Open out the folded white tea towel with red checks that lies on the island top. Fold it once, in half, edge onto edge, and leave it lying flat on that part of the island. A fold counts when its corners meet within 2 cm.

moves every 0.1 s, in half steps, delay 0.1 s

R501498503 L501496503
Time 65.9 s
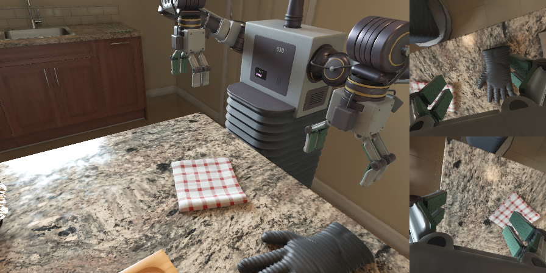C531 R489566451500600501554501416112e471524549 L568575359501600500555500416112e659532400

Le496512492
R501496504 Le494532485
Le494546481
Le493544483
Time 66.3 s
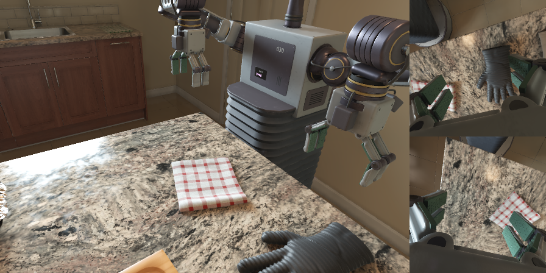C531 R489566451500600501554501416112e471524549 L568575359501600500555500416112e659536399

Le490538484
L503498505e493530489
Le492524491
Le494518494
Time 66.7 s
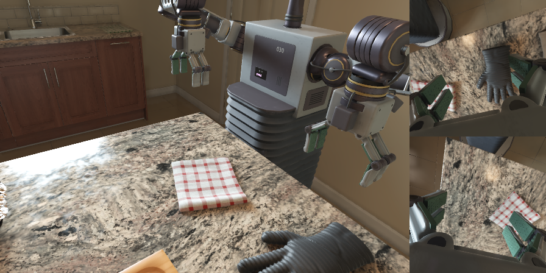C531 R489566451500600501554501416112e471524549 L568575359501600500555500416112e657545396

Le494516494
R501498503
Le495506496
hold
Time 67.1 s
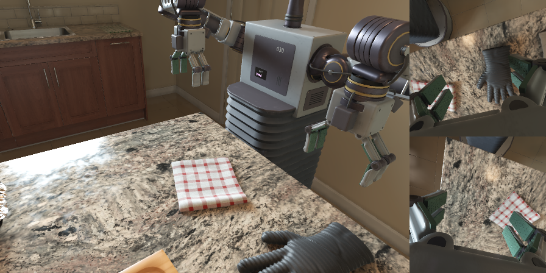C531 R489566451500600501554501416112e471524549 L568575359501600500555500416112e656550394

hold
Le498500499
hold
hold
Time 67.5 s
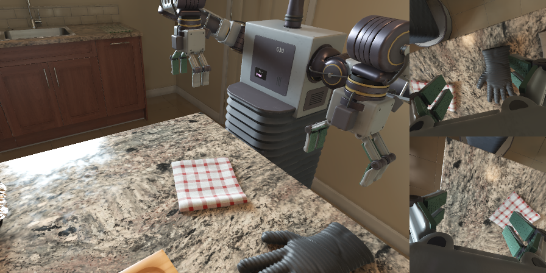C531 R489566451500600501554501416112e471524549 L568575359501600500555500416112e656552394

L501494503e495502496
hold
hold
hold
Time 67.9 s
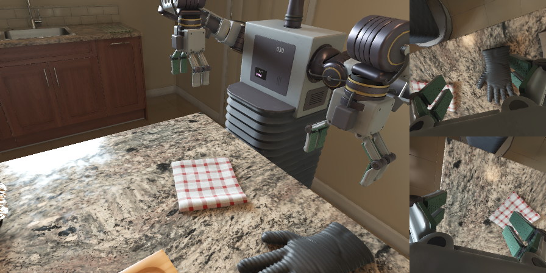C531 R489566451500600501554501416112e471524549 L568575359501600501555500416112e655553393

hold
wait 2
R497500516500492500460 L501508509500502500460
R491504533500482500460 L503522518500504500460
R485512560498466499460 L501546530500506500460
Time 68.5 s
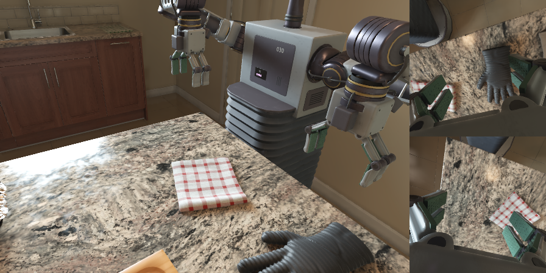C531 R489566452500600501556501417111e470524549 L568576359501600500554500416110e655554393

R479518584498452499460 L496564543500508500460
R473522596500444500473e470526585 L486572554500510500477e513534506
R472522600500440500500 L475568563502512501500
R473522603500440500500 L458560570502512501500
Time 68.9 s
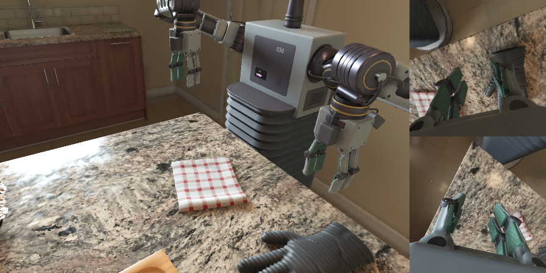C531 R484570467500600500579500439055e464529565 L567588367501600500550500413055e658563395

R473524603502440501500 L445546572502512501500
R471524602502440501500e493532592 L435524571502512501500
R473524603502438501500 L426510571501512503500
R474522599502440501500 L423500569501510503500
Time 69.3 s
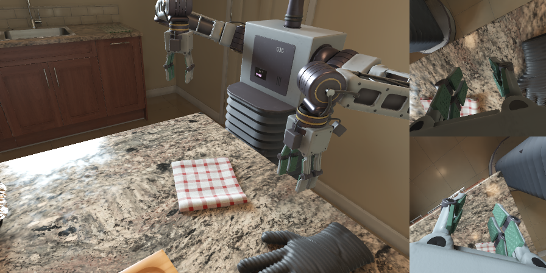C531 R478575488500600500598500479055e460537586 L556599381501600502542501409055e654556393

R477520591502446501500 L421494567501510503500e422408489
R482514568500460500500 L420494564501512503500
R488508542500476500500 L420494564501512503500
R496502520502488501500 L419492566501510503500
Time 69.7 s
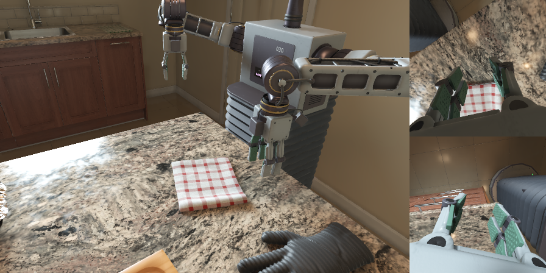C531 R473580507500600499598500518055e462544605 L539600395501600502534501406055e639536390

L419494566503510503500
R502498501 L418494564503512503500
L421494562501512503500e403466513
L423492563501510503500
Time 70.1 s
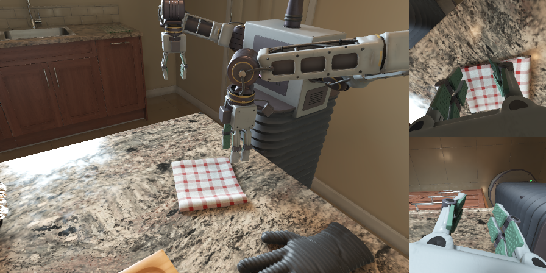C531 R473581509500600500597500523055e463544607 L521600409500600503526503403055e619523392

L431492557501510503500
L448492542501508503500
L468494527501504503500
L484494511
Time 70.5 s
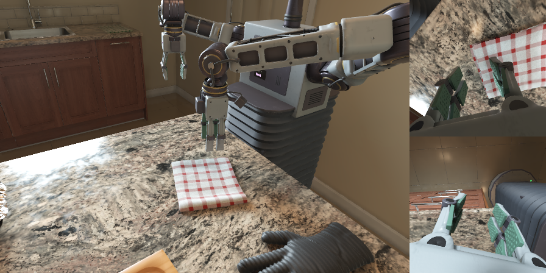C531 R472581509500600500597500523055e463544607 L506599420501600504518504402055e602518395

hold
hold
hold
hold
